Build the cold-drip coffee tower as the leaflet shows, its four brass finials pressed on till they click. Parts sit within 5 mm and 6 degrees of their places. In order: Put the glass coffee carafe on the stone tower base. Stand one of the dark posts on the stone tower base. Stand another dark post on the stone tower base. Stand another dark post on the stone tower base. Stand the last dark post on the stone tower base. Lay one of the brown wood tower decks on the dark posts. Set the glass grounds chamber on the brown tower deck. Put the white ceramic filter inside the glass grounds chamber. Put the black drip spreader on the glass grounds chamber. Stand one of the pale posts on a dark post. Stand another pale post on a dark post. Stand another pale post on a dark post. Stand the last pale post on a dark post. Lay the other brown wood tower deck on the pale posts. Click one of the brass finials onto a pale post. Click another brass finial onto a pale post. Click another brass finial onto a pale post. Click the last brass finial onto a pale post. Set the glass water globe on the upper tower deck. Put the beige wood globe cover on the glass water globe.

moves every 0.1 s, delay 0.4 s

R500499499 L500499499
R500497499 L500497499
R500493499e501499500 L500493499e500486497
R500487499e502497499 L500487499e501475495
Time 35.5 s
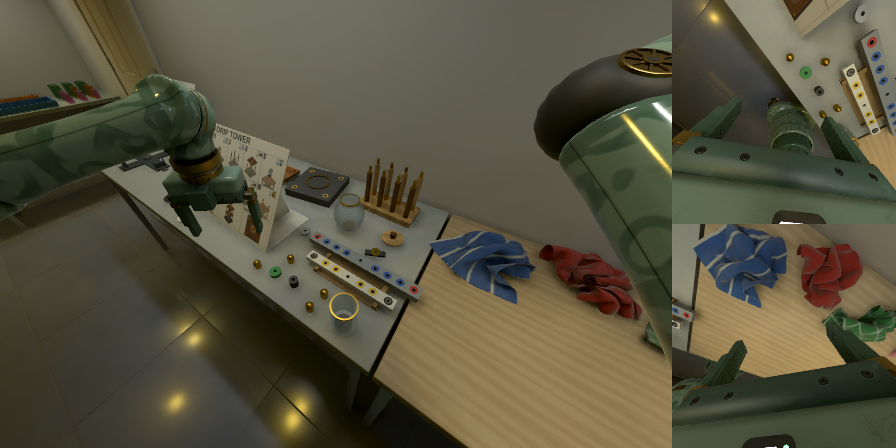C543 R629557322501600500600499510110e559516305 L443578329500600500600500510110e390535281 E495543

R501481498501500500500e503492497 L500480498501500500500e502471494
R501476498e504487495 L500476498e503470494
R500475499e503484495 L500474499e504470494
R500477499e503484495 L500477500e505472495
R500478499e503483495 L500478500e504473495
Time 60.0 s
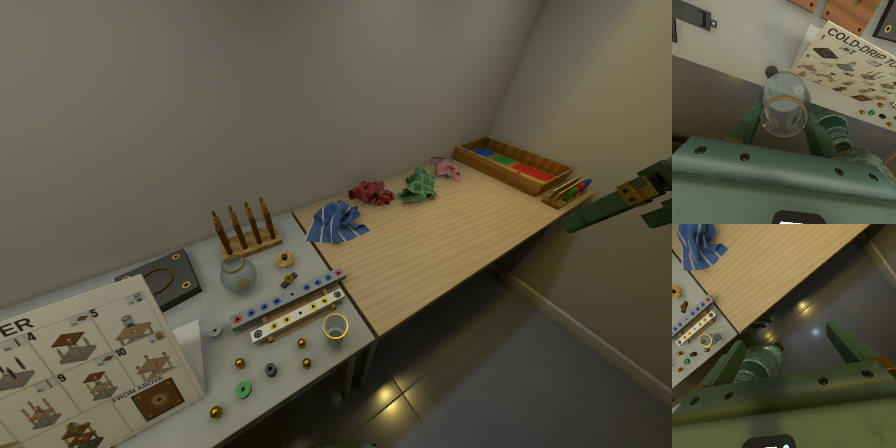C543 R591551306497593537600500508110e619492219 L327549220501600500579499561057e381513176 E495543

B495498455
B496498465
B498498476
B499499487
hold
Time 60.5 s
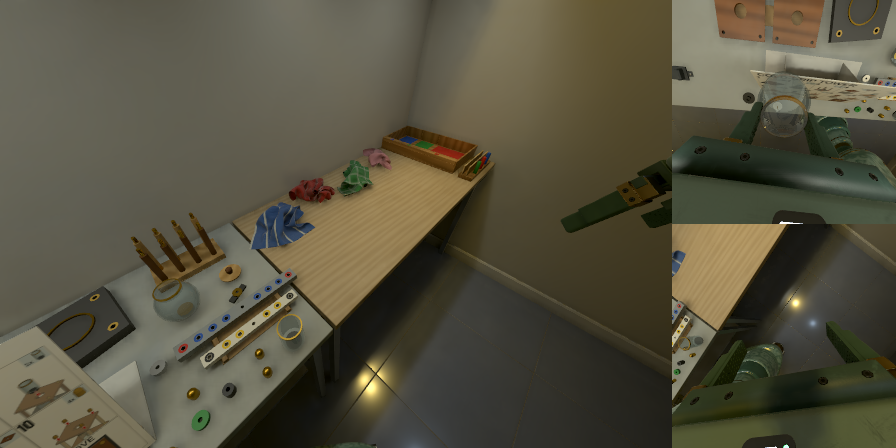C543 R591551306497593537600500508110e619492219 L327549220500600500579499561057e380513176 E495543

hold
hold
hold
hold
hold
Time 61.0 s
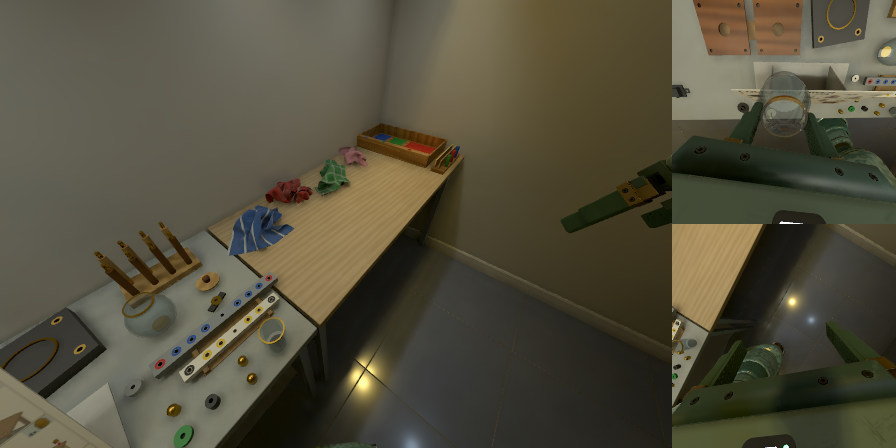C543 R591551306497593537600500508110e619492219 L327549220500600500579500561057e380513176 E495543

hold
E502500
E516498
E542495
E575490
E606486
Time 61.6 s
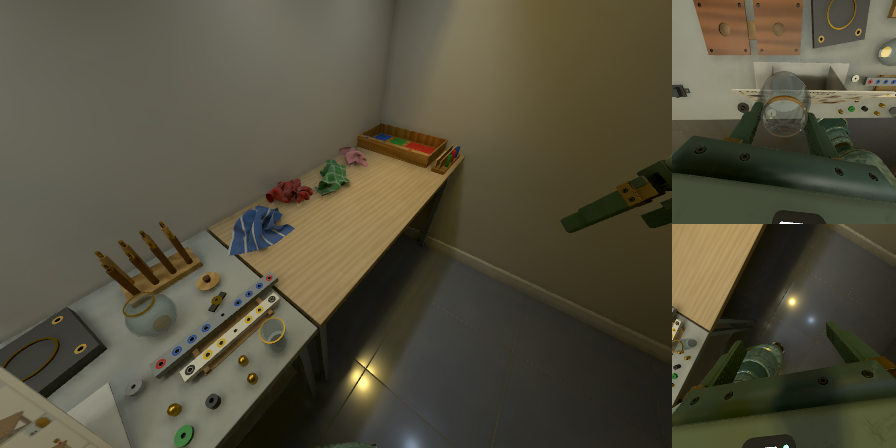C543 R591551306497593537600500508110e619492219 L327549220501600500579499561057e381513176 E495543

E630483
E643481
E644481
E634483
E612486
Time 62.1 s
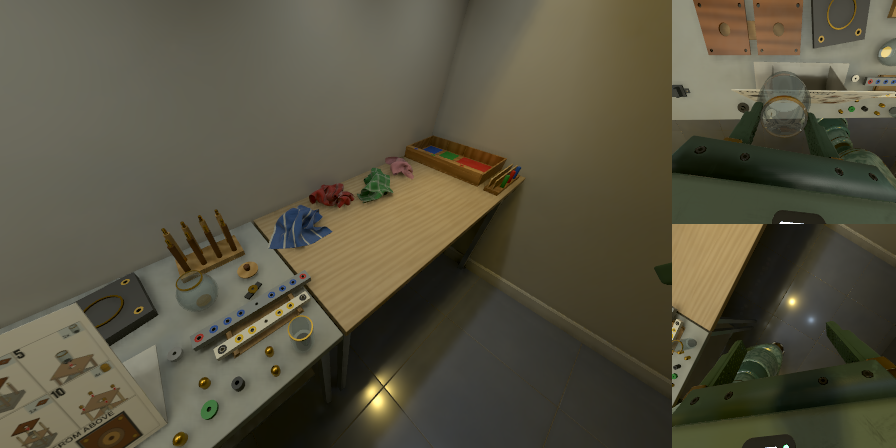C541 R609552279507593537598500482110e612493187 L331550265501600500592499538057e371514208 E511541

E581490
hold
hold
hold
hold
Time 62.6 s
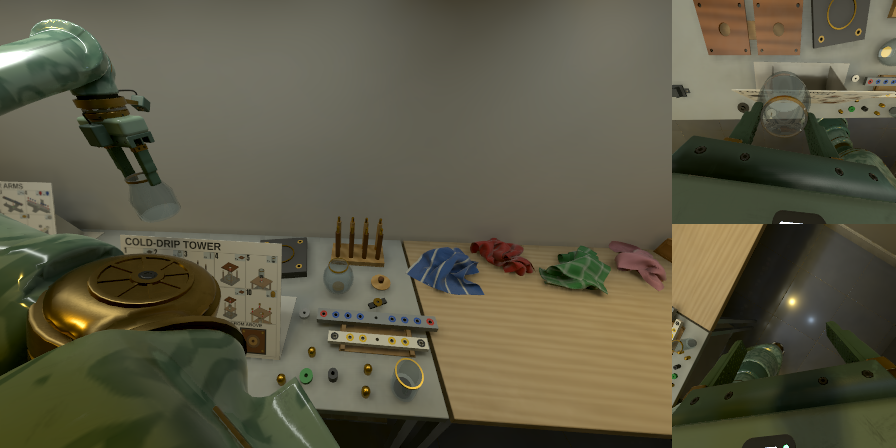C535 R615554190530593523560500420110e555495120 L399552366501600500594499466057e391516298 E553535

hold
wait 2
L507505503
L515511507
L525519512
L533525515
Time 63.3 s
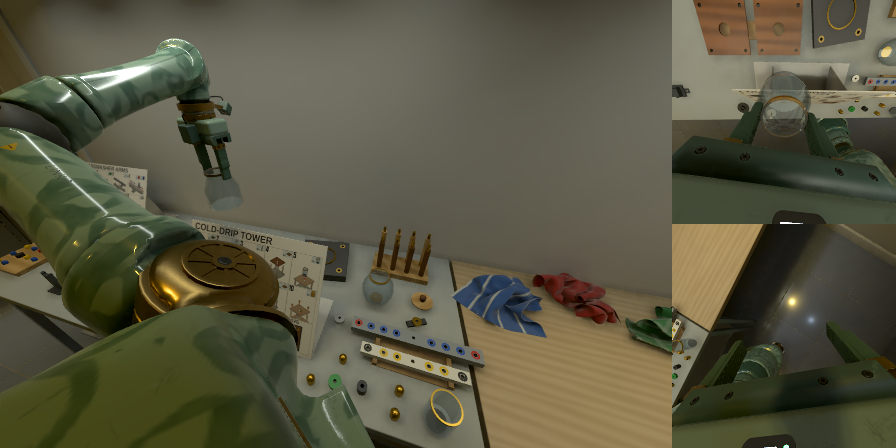C534 R607555172533593518547500412110e538495112 L423552380501600500588499452057e404517313 E562534

L537528517e511517525
L538529518e513519527
L538530519e516517527
L538530518501501500500e518516526
L539530518e520517525
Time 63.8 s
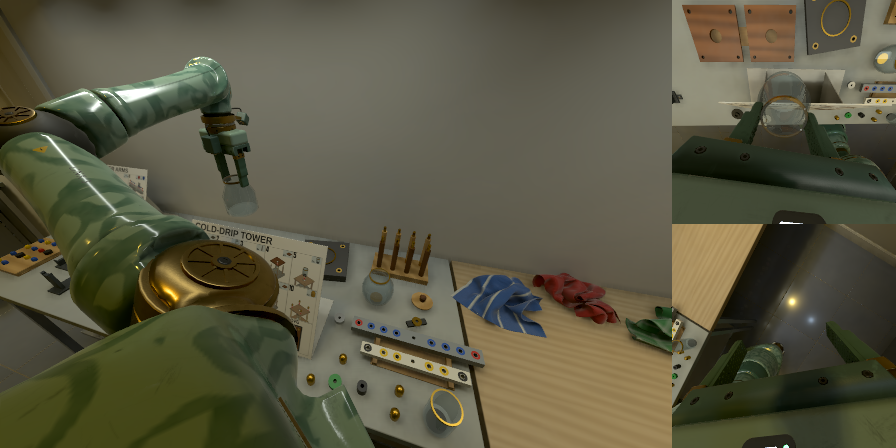C534 R607555172533593518547500412110e538495112 L433560385500600499588499452057e406520320 E562534

L539529518
L539529518
L538530518
L538530519
L537531518
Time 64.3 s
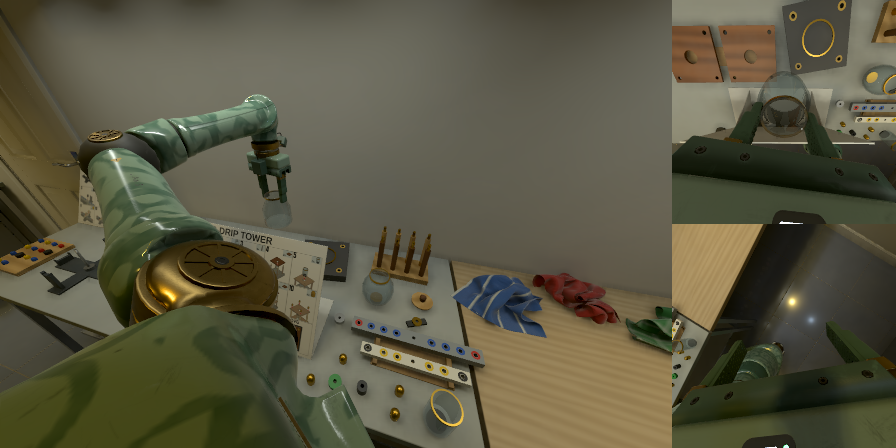C534 R607555172533593518547500412110e538495112 L453577396500600500587500451057e416530335 E562534

L533535516
L528539513
L519542509
L511542505
L504532503
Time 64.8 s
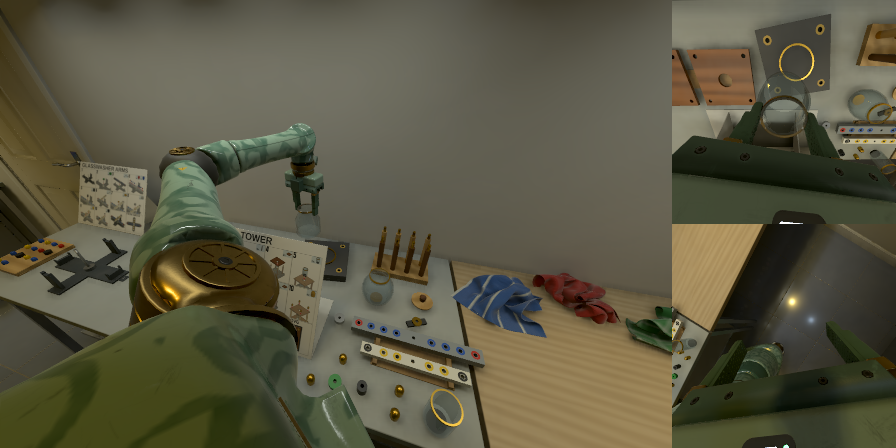C534 R607555172533593518547500412110e538495112 L474594406500600499587500451057e431539348 E562534

L500521501
L499510500
hold
hold
hold
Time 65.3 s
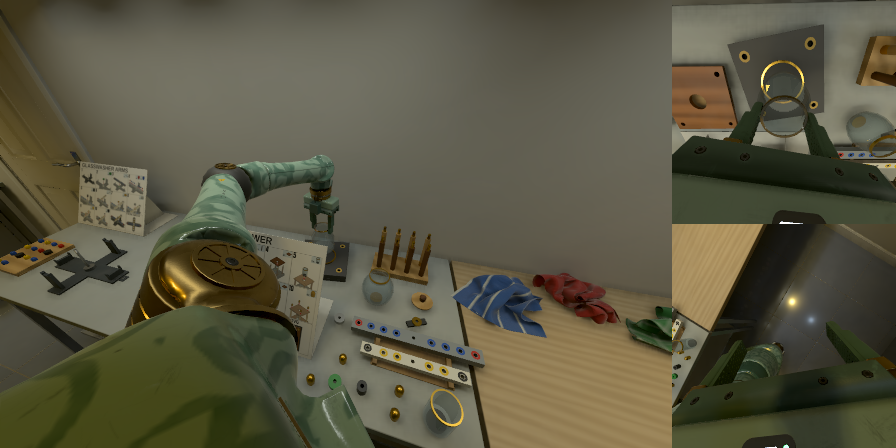C534 R607555172533593518547500412110e538495112 L484615411500600500587500451057e442548353 E562534

hold
hold
L499498499
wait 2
L500499500
hold
L500500500
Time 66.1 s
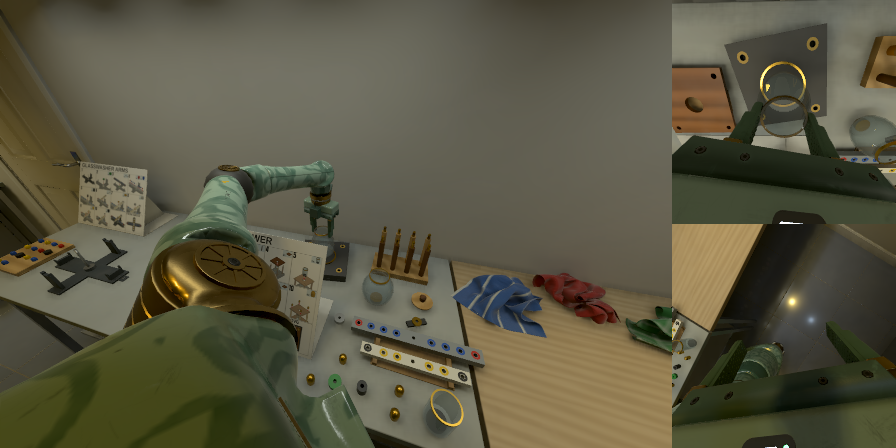C534 R607555172533593518547500412110e538495112 L483618411500600500587500451057e443549353 E562534

L500506503
L500512505
L500515504
L500514502
L500511500
L500508500
L500504500
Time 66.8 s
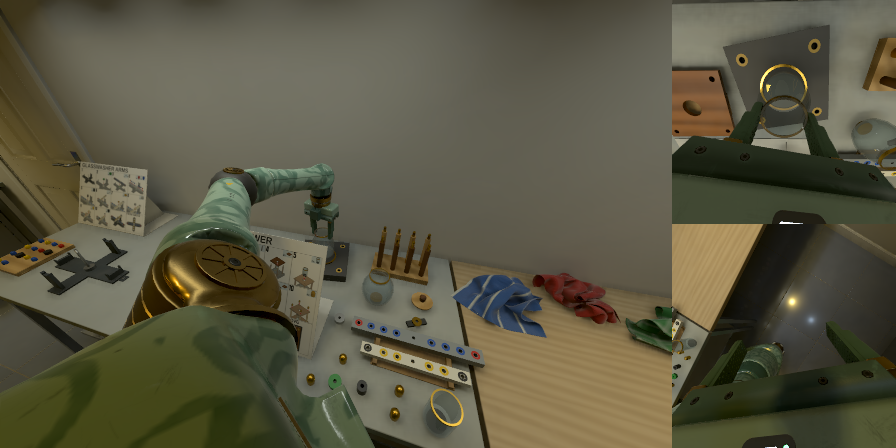C534 R607555172533593518547500412110e538495112 L483622412500600500587500451057e444550353 E562534

hold
hold
L499500500500500500521
hold
hold
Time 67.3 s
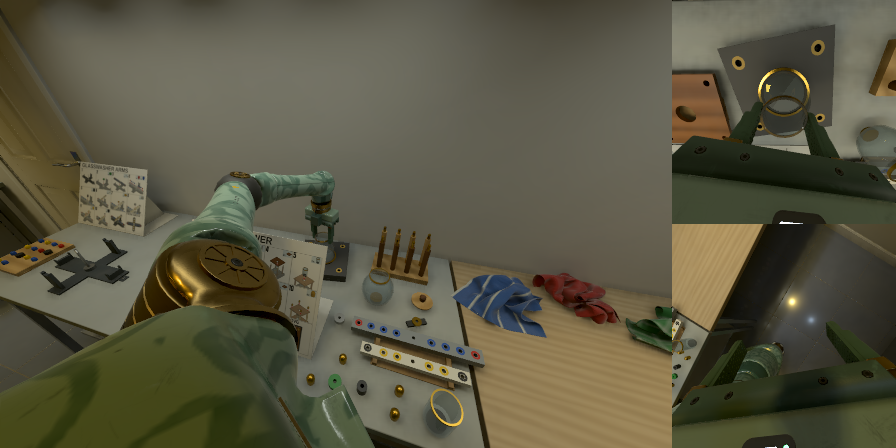C534 R607555172533593518547500412110e538495112 L483627413500600500587500451057e446552354 E562534

hold
L500494499
L500484499
L504475499500502499500
L512470498501504499500
L524471495502507498460
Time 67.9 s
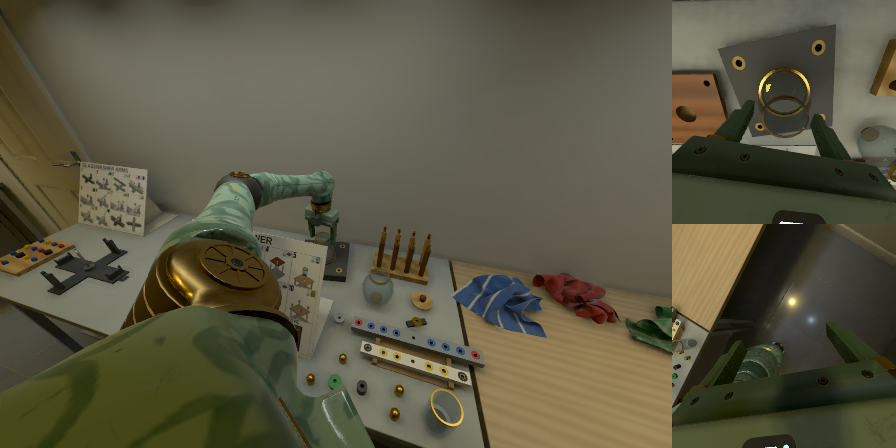C534 R607555172533593518547500412110e538495112 L483627413500600500587500451078e446552354 E562534

L538476492503511496460
L548481490504514495473
L552483489505515495500
L553482489505515495500e520502505
L553481489505516495500e523501505
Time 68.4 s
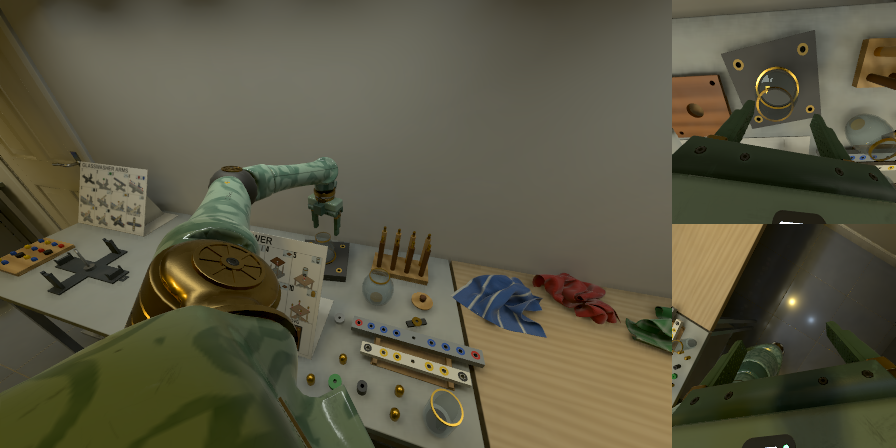C534 R607555172533593518547500412110e538495112 L489614411502600502584500446063e445549353 E562534

L552482489505515495500
L549484489505514495500
L541491491504512495500
L530503493503509496500
L518513496502505498500
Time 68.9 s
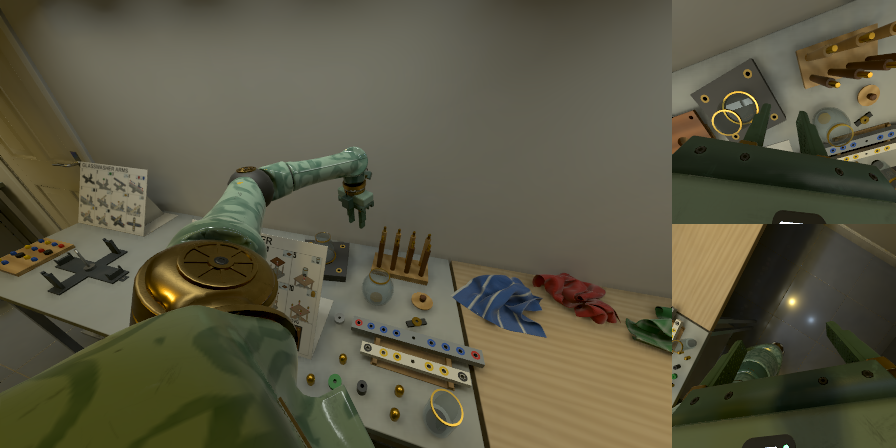C534 R607555172533593517547500412110e538495112 L516604406512599509566499425036e454550356 E562534

L508519498501502499500
L501515500500501499500
L499507500
hold
hold
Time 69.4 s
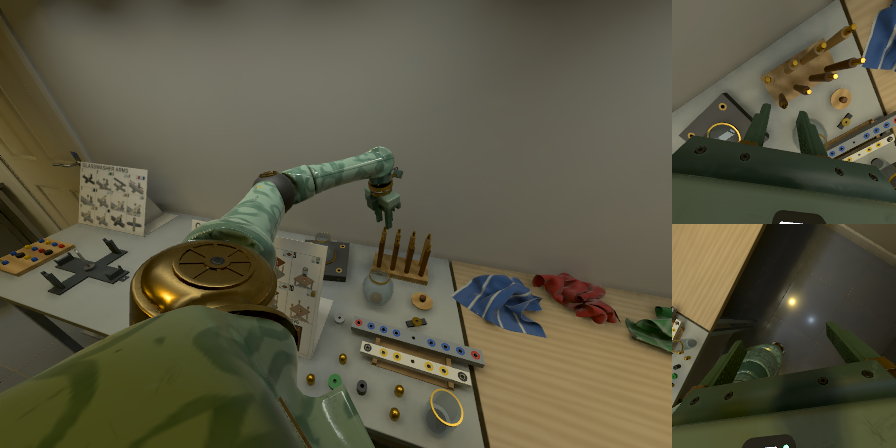C534 R607555172533593518547500412110e538495112 L536603402520597512550500414036e464554357 E562534

hold
L500509500
L500519499
L500526499
L500529500
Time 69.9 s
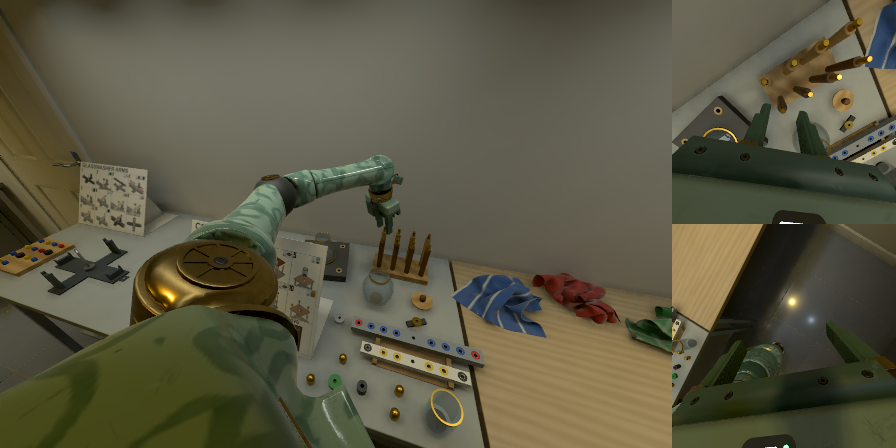C534 R607555172533593518547500412110e538495112 L536607402521597512549500413036e464555357 E562534

L500528500
L500525499
L500519499
L499512500
L499505500
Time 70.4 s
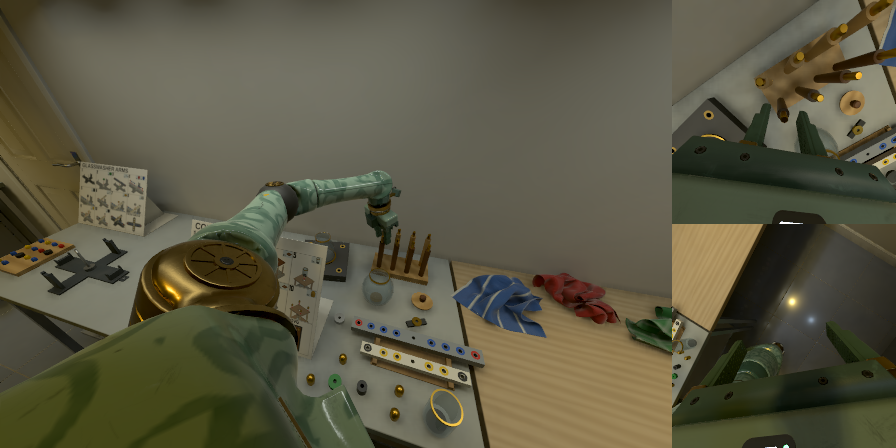C534 R607555172533593518547500412110e538495112 L537619402521597512549500413036e465559356 E562534

hold
L500500500
L500500500500500500463
hold
hold
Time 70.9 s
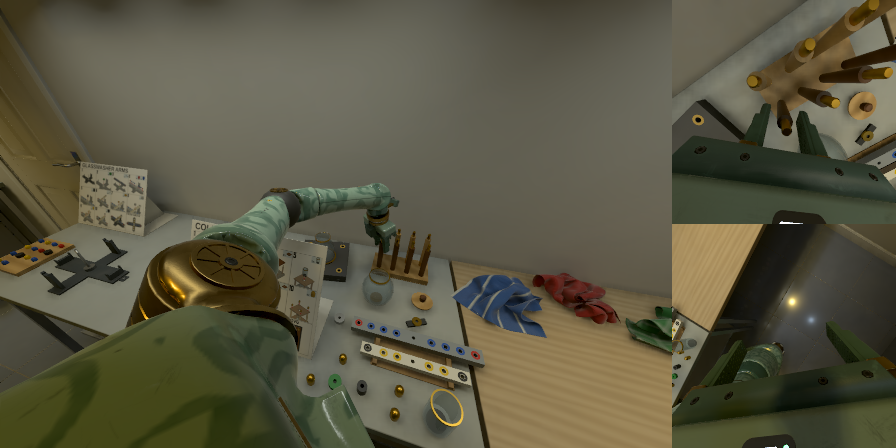C534 R607555172533593518547500412110e538495112 L536627402521597512549500413036e466562355 E562534

hold
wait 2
L500491500
L499481500
L497473502500499500500
L493471506500498500500
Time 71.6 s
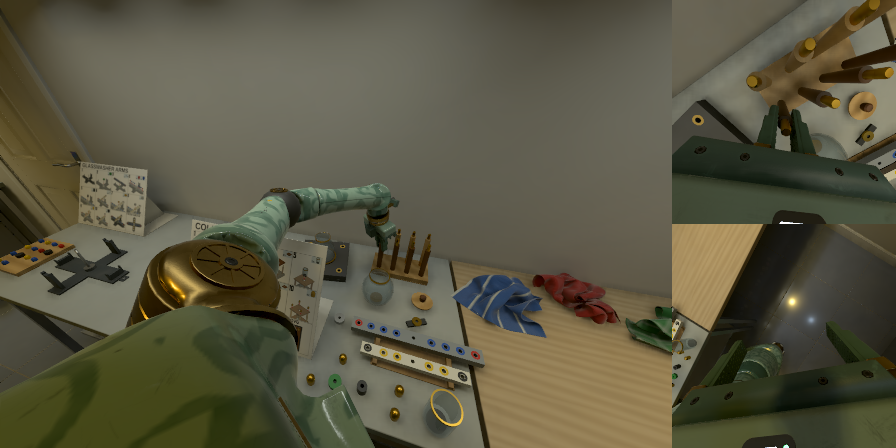C534 R607555172533593518547500412110e538495112 L536627402521597512549500413017e466562355 E562534

L485476512500497500500
L475484520500495500500
L468489525500493500500
L463490529500491500500
L462490530500491501500
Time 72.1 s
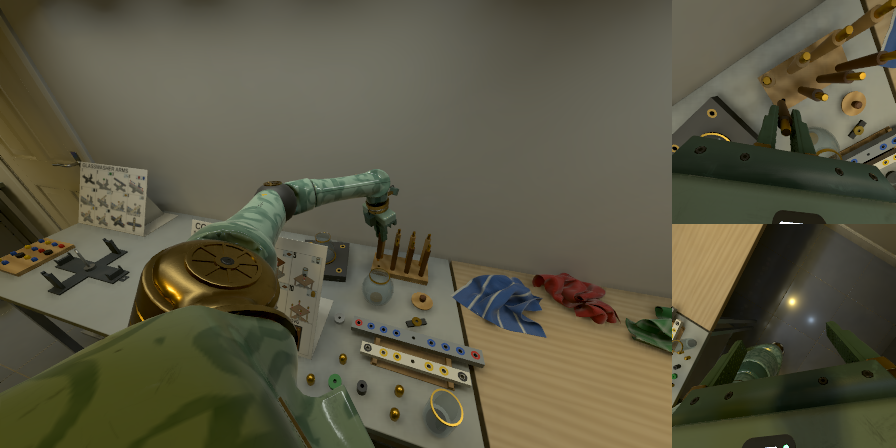C534 R607555172533593518547500412110e538495112 L534616404521597513551500414017e464558356 E562534

L463491530500491501500
L465492528500492500500
L469496525501493500500
L477506518501495500500
L486515511500496500500
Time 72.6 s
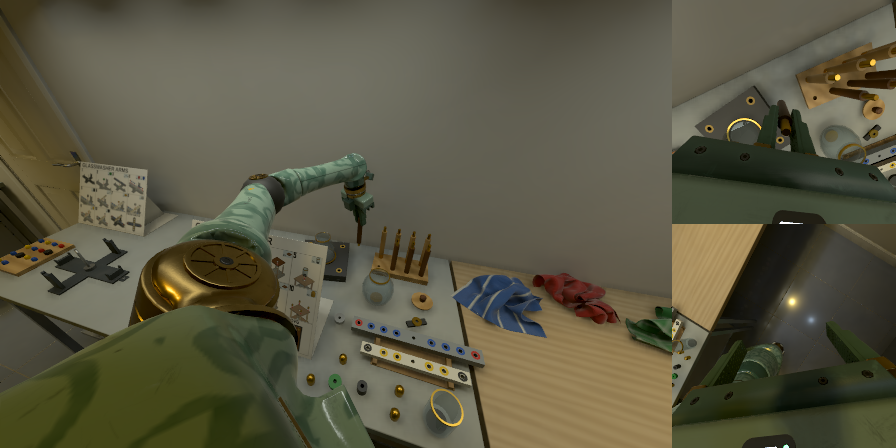C534 R607555172533593518547500412110e538495112 L516610418519597515563500422017e458554356 E562534

L493518506
L498516502
L500509500
hold
hold
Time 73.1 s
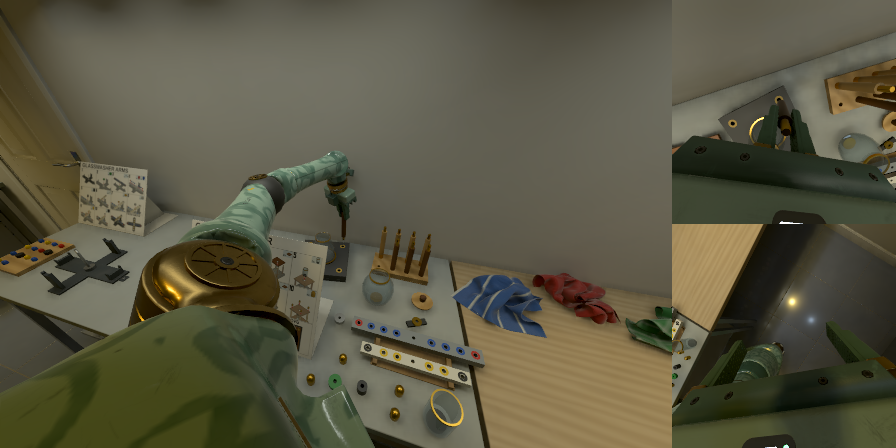C534 R607555172533593518547500412110e538495112 L503613428518597516571499429017e458555356 E562534

hold
L499506499
L499511498
L499512499
L500510500
L500508500
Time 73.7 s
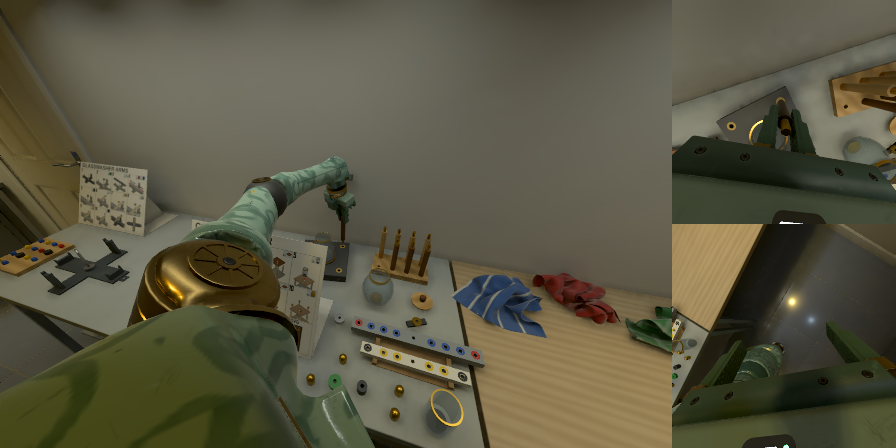C534 R607555172533593518547500412110e538495112 L503616428517597517571500429017e459556356 E562534

L500508499
L500508499
L500508500
L500505500
hold
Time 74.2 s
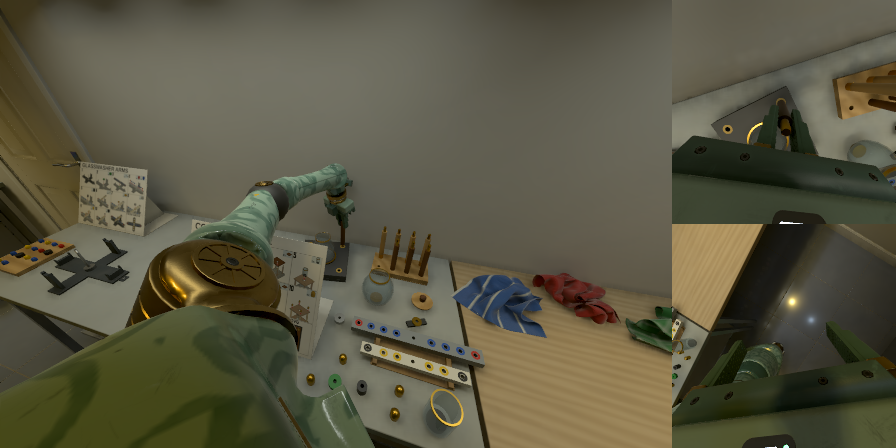C534 R607555172533593518547500412110e538495112 L502622428517597517571500429017e460558356 E562534

hold
hold
L499501500500500500517
hold
hold
